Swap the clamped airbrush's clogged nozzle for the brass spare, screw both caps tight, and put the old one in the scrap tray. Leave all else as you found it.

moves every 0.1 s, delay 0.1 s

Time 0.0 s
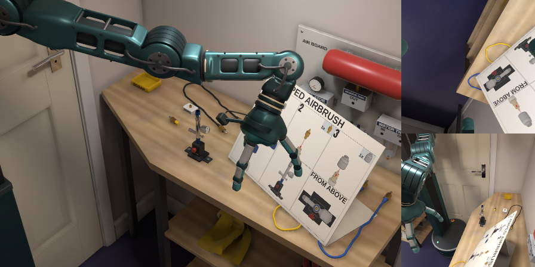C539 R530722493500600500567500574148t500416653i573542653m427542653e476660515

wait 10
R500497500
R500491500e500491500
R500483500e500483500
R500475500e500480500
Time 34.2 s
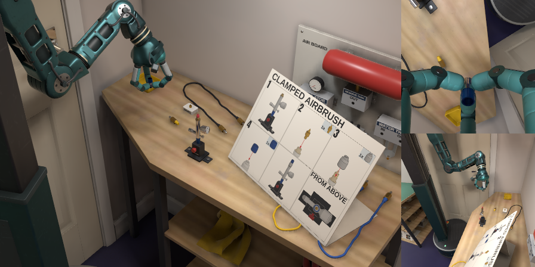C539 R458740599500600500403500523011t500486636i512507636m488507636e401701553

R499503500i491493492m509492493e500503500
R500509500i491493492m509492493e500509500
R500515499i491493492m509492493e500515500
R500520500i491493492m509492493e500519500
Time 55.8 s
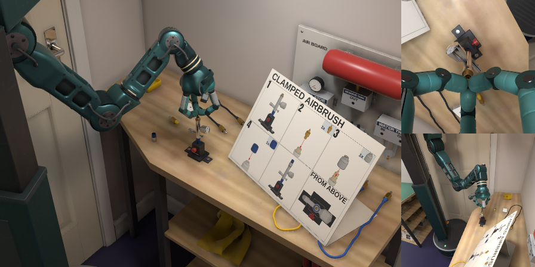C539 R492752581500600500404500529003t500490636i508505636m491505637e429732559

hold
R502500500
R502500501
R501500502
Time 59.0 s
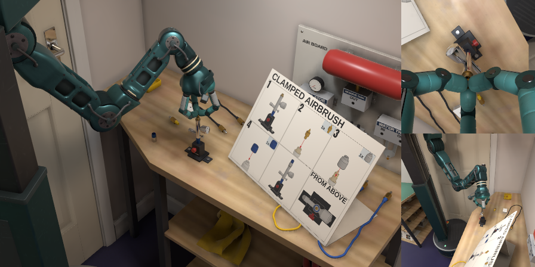C539 R493752581500600500404500529003t500490636i508505636m491505637e429732559

R503500500i482488483m518488482
R502500501i482488483m518488482
R501501502i482488483m518488482
R500501503i482488483m518488482
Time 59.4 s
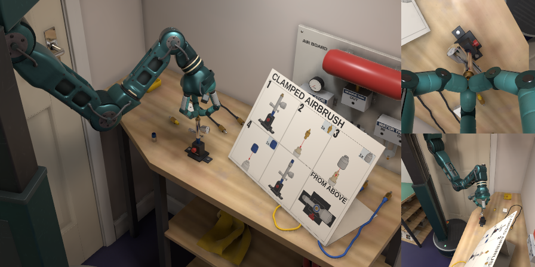C539 R493752581500600500404500529003t500490636i508505636m491505637e429732559

R500502501i482488483m518488482
R500502500i482488483m518488482
R500502500i482488483m518488482
Ri482488483m518488482
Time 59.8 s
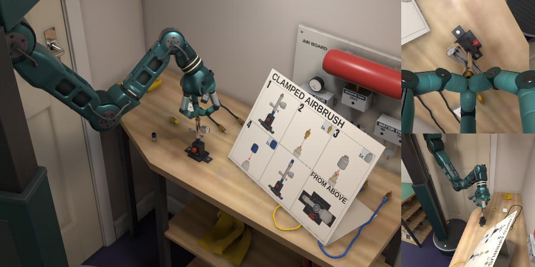C539 R493752581500600500404500529003t500490636i508505636m491505637e429732559

Ri482488483m518488482
Ri482488483m518488482
Ri482488483m518488482
R500501500i482488483m518488482
R500502500i482488483m518488482
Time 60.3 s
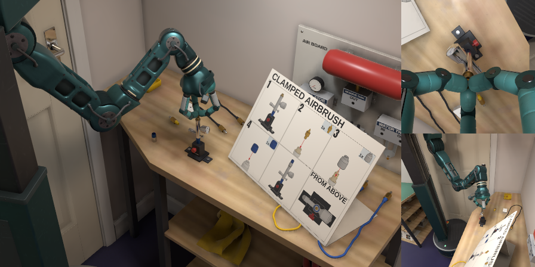C539 R493753581500600500404500529003t500490636i508505636m491505637e429732559

R500502500i482488483m518488482
R500502500i482488483m518488482
Ri482488483m518488482
Ri482488483m518488482
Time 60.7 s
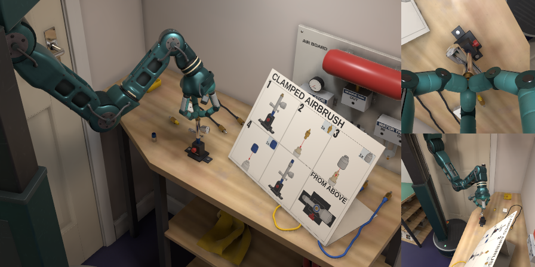C539 R493754581500600500404500529003t500490636i508505636m491505637e428733559

Ri482488483m518488482
Ri482488483m518488482
Rt500511491i486490488m514491487
Rt500504497i495496496m505496496
Rt500499500i501500500m499500500
Rt500498500m499501500
Rt500497500i502501500m498501500
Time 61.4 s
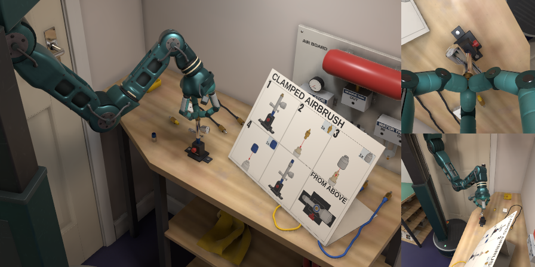C539 R493754581500600500404500529003t500490636i508505637m491505637e428733559

R500499500t500496500i504502500m496502500
Rt500492500i508505500m492504500
Rt500492500i508505500m492505500
Rt500494500
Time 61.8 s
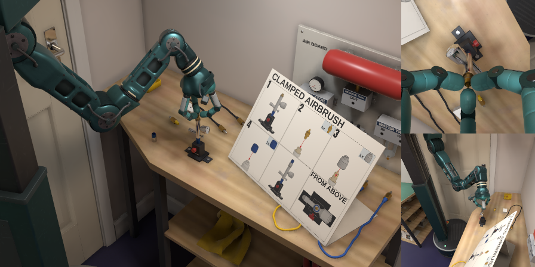C539 R493753581500600500404500529013t500485636i512507636m487507637e428733559

hold
hold
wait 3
R499498500
R496486502500499500500
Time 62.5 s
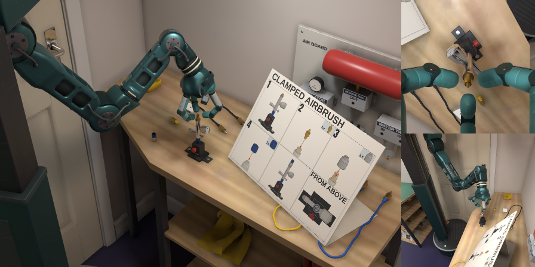C539 R493753581500600500404500529026t500479636i518511637m481511637e428733559

R489476506500498500500
R474484513500496500500
R458501520500493500500
R451516523500492501500
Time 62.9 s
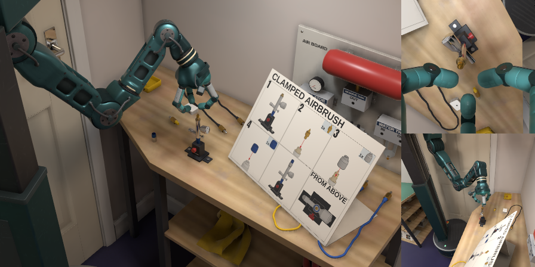C539 R488747584500600500404500526026t500479636i518511637m481511637e428732561

R453525522500492501500
R458534520500492501500
R464541517500492500500
R471546514500493500500
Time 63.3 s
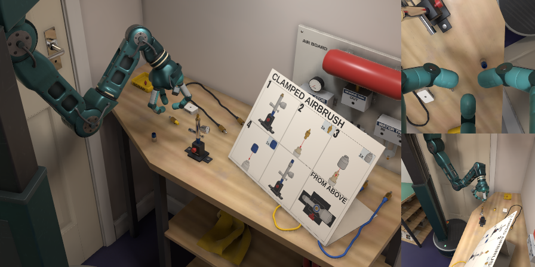C539 R468757593500600500401500515026t500479636i518511637m481511637e413739560

R477549511500495500500
R485545507501497501500
R492538503501498500500
R498522501
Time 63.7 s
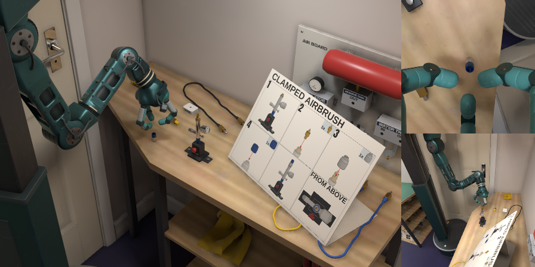C539 R458776598500600499400500507026t500479636i518511637m481511637e402744553

hold
hold
hold
hold
hold
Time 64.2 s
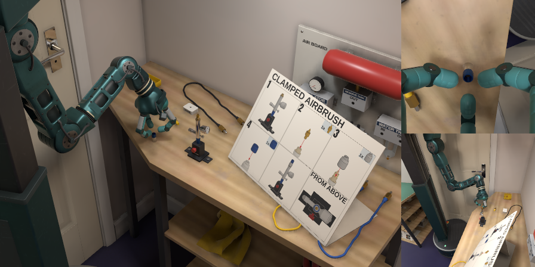C539 R458782598500600500400500506026t500479636i518511637m481511637e400744551

hold
R499499500
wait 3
R501512499
R501524499500500501500
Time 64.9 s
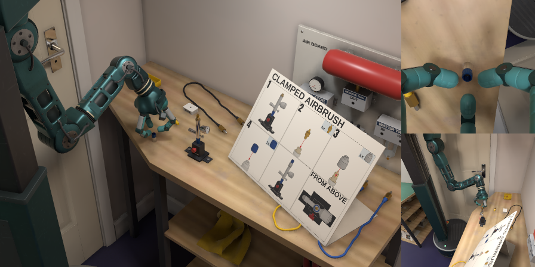C539 R458781598500600500400500506026t500479636i518511637m481511637e400744551

R501525499
R501518500
R500509500
hold
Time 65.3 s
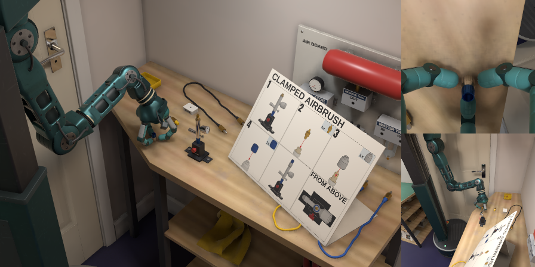C539 R458790598499600500400499506026t500479636i518511637m481511637e399745550

hold
R500500501t500504501i498499500m503498500
R500500501500499499500t500506501i496497500m505497500
Rt500505500
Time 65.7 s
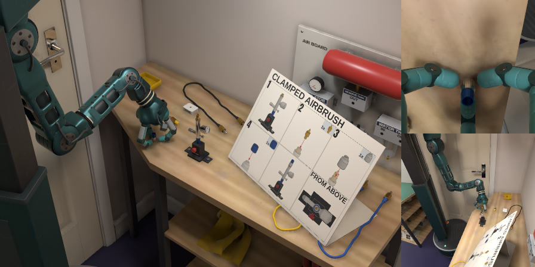C539 R458791598499600500400499506023t500481637i517510637m483510637e399745549

Rt500505500i496497500m505497500
Rt500504500i496497500m505497500
Rt500502500i495497500m502499500
Rt500502497i496498497m504498496
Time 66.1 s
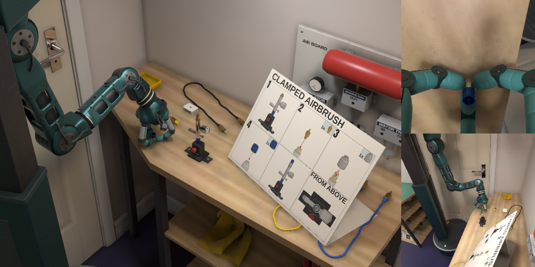C539 R458791598500600500400500505013t500486637i513508637m487507638e399745549

Rt500507494i490494492m510494491
Rt500510491i486492487m515491487
Rt500508494i489494491m512493491
Rt500507495
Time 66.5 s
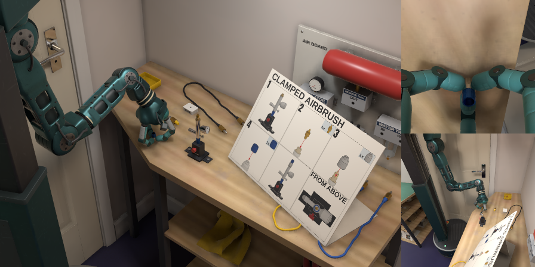C539 R458791598500600500400500505011t500487635i512507636m488507636e399745549

R500497500
R500491500e501491501
R500484500e501483501
R500479500e501478501
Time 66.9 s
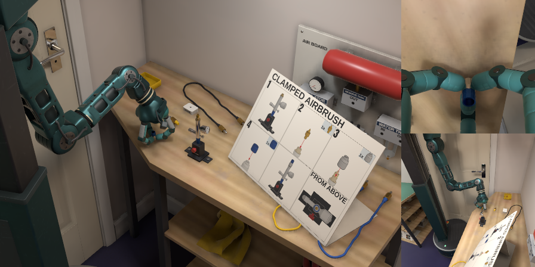C539 R458788598500600500400500505011t500487635i512507636m488507636e399744549

R500475500e501479501
R500473500e501479501
R500476500e501479501
R500479500e501479501
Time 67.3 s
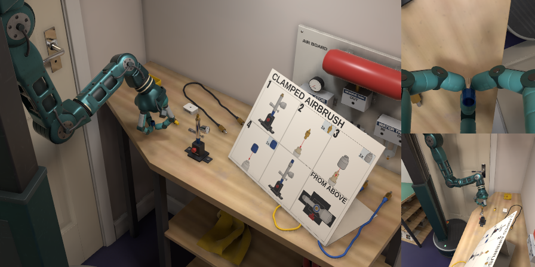C539 R458778598500600500400500505011t500487635i512507636m488507636e399735549

R500480500e501479501
R500479500e501479501
R500480500e500479500
R500480500e500478500
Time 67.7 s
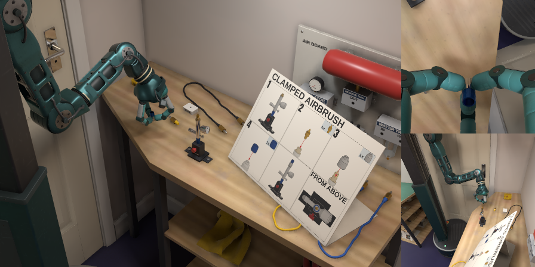C539 R458771598500600500400500505011t500487635i512507636m488507636e399726549

R500478500e500478501
R500479500e500478501
R500479500e500478501
R500479500e500478500
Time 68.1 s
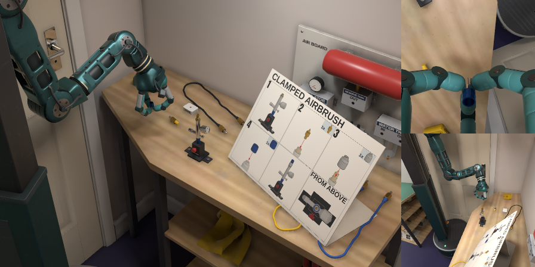C539 R458761598500600500400500505011t500487635i512507636m488507636e399717549

R500478500e500478501
R500478500e500478501
R500479500e500478500
R500484500e500478500
